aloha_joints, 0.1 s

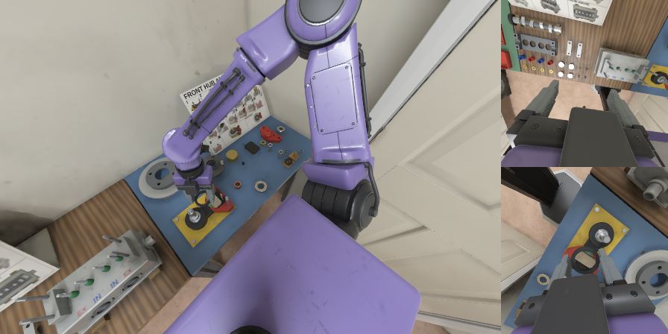R joints 145 24 35 126 -24 -54 -68, 357 -96 165, -15 14 -98, 71 71 -1, 53. L joints 167 -7 -37 99 40 -89 -13, 420 429 379, 0 0 -100, 0 -100 0, 94. Torso joints 755. Base. Head -46 56. Camera 99 -51 659, 39 -40 -83, -72 -70 0
[2.916, -0.127, -0.640, 1.736, 0.698, -1.550, -0.223, 1.00, 2.526, 0.412, 0.615, 2.194, -0.415, -0.937, -1.195, 0.57, 0.755, 0.000, 0.000, 0.000, -0.800, 0.982]

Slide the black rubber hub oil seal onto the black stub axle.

[2.917, -0.127, -0.639, 1.736, 0.699, -1.553, -0.221, 1.00, 2.390, 0.261, 0.690, 2.055, -0.407, -0.875, -1.172, 0.46, 0.755, 0.000, 0.000, 0.000, -0.798, 0.981]
